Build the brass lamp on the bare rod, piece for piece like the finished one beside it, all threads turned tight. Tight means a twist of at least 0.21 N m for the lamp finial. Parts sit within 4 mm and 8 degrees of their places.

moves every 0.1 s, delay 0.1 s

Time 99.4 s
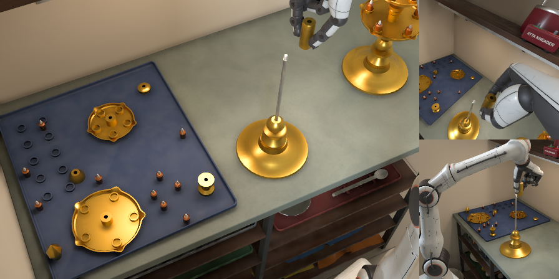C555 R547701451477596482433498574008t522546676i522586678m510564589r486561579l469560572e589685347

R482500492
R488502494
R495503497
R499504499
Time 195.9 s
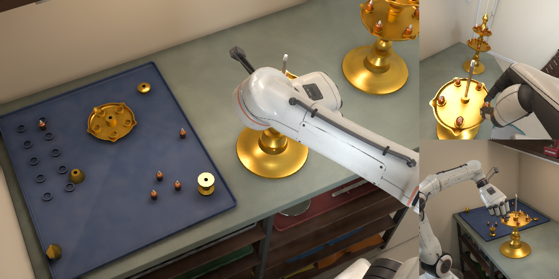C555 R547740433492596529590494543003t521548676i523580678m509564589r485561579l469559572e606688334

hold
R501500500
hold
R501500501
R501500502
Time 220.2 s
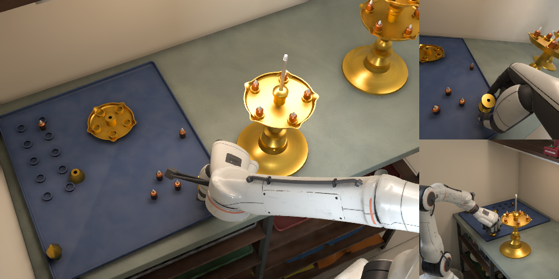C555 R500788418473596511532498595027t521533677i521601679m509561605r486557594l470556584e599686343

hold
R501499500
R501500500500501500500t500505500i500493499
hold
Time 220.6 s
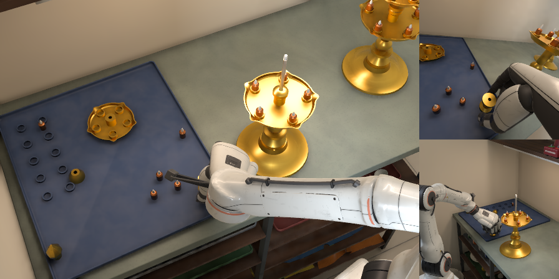C555 R500788418473596511532498595025t521534677i521599678m509561605r486557594l470556584e599686343

Ri500494500
Rt500504500i500496500
Ri500496500
Rt500504500i500495500
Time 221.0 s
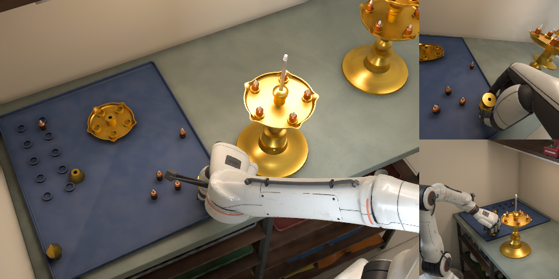C555 R500788418473596511532498595016t521539677i522593678m509562605r486557594l470556584e598686343

Rt500504500i500495500
Rt500504500i501495500
Rt500504500i500499500
Rt500504500
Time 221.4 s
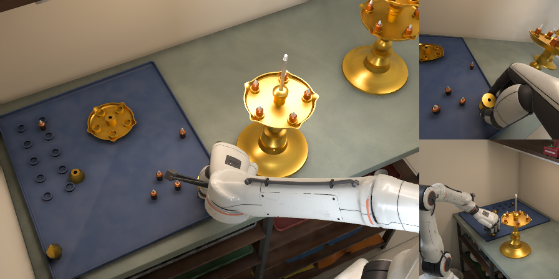C555 R500788418473596511532498595009t522544677i522588678m509562605r486557594l470556584e599686343

Rt500504500
Rt499500500i500499500
Rt500505498i501493498m500500498r500500499l500500499
Rt501511496i502487496m500499495r500500496l501500496
Rt501515495i502484495
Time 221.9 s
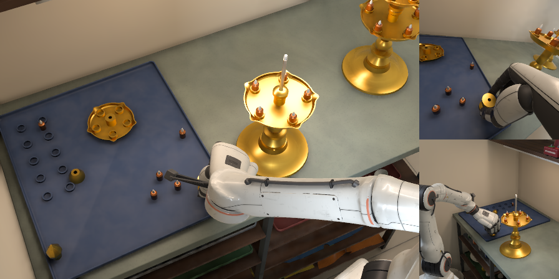C555 R500788418473596511532498595006t521547676i522587678m509562604r486557593l470556584e598686343

Rt501514496m500500495r500500496l501501496
Rm500500495r500500496l501501496
Rr500500496
Rm500500496r500501496l500501497
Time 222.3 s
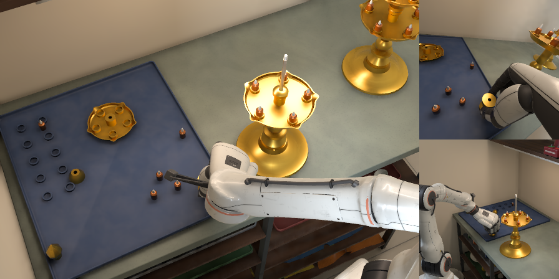C555 R500788418473596511532498595004t521548676i522586677m509562598r486557587l470557578e598686343

Rm500500496r500501496l500501497
hold
Rt502514496m500500496r499501497l500501497
hold
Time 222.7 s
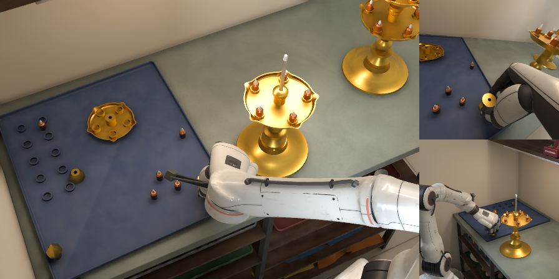C555 R500788418473596511532498595004t521548676i522586678m509562594r487557583l470558575e598686343

R500493500m500501497r499502498
R500483500m500502498r500502498l500501499
R501470500500498500500
R501459501500496500500m500501499r500502499
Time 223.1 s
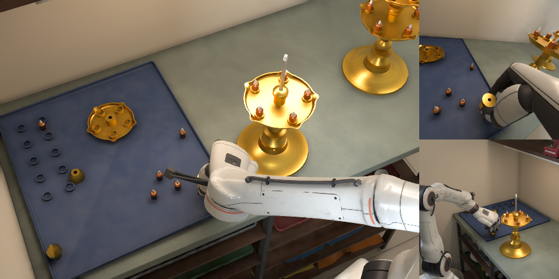C555 R500783418473596511532498595005t521548676i522586678m510563590r486559580l469559573e602686342

R501452501500494500500
R501449501500491500500
R501448501500489500500
R501447501500488500500
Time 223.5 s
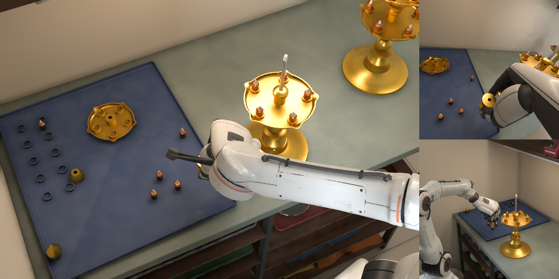C555 R500759419471596508519498598006t521548676i522586678m510564589r486561580l469560573e610688337

R500447501500488500500
R500447501501489500500
R501448501500489500500
R501448501500488500500
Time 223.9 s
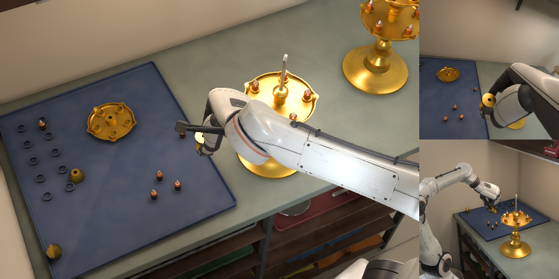C555 R500739418471596503504498600006t521548676i522586678m510564589r486561580l469560573e613689334

R503449503500488500500
R507449506500489501500
R514451509500489501500
R521456513500488500500
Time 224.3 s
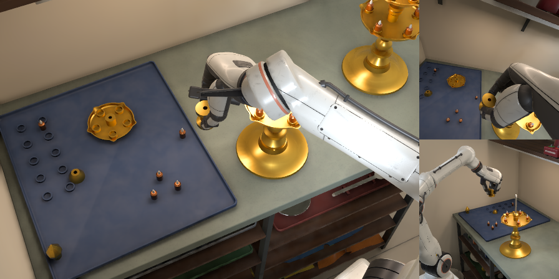C555 R502716420471596498486498599006t521548676i522586678m510564589r486561580l469560572e610689331

R528464518501488500500
R534473522501489500500
R539481525500489500500
R541489526500489500500
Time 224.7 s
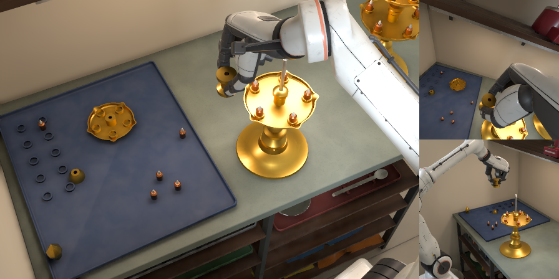C555 R517701429472596492466498594006t521548676i522586678m510564589r486561580l469560573e602688328

R541495526500490500500
R543498527500489500500
R544500528500489499500
R545500529501489499500
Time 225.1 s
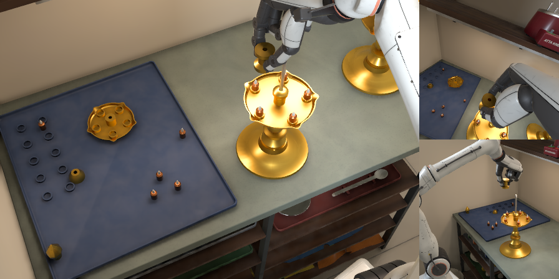C555 R533699439472595488453498588006t521548676i522586678m510564589r486561580l469560573e592686332

R546500529500488499500
R545501528500488499500
R537502524500490499500
R518503514499492499500
